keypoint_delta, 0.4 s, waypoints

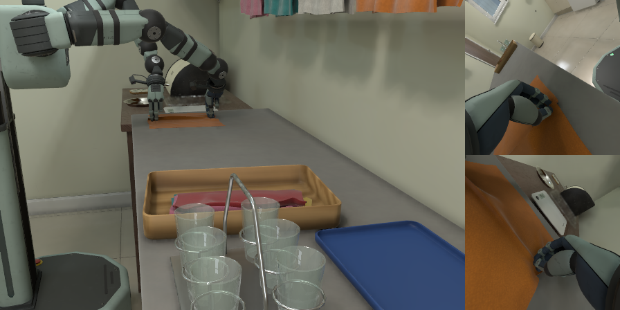R -78 331 1560, 1 100 0, -19 1 98, 0, tips 15 41 103, 19 48 104, 5 36 103, -8 36 47. L -276 330 1521, 1 100 -1, -18 1 98, 0, tips 14 -36 102, 20 -46 105, 5 -45 104, -8 -36 47. Base. Camera 342, 0 29 96, 100 0 0

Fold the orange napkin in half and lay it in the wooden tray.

R501495501499500499499500499t499508496i500498499m499497498r500500500 L500496502498499502498499502t500493498i499506498m500504498r500500501 B500500500
